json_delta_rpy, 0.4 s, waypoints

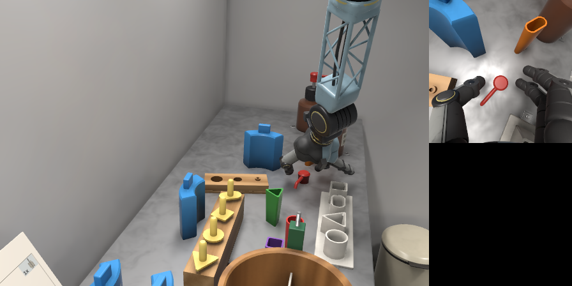R 558 -262 49, 10 -57 -81, -97 -24 5, 64, tips 0 -45 176, 30 54 178, 0 43 178, -30 125 156. Base. Camera 707 830 623, 10 -90 -42, -99 -11 1

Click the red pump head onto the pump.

{"arm": {"position": {"x": -1.1, "y": 0.8, "z": -21.3}, "rotation": {"roll": 0.1, "pitch": 0.0, "yaw": 0.1}, "thumb": {"thumb_x": 0.0, "thumb_y": 0.4, "thumb_z": 0.0}, "index": {"index_x": 0.0, "index_y": -0.1, "index_z": -0.1}, "middle": {"middle_x": 0.0, "middle_y": 0.1, "middle_z": 0.0}, "ring": {"ring_x": 0.0, "ring_y": 0.1, "ring_z": -0.5}}}
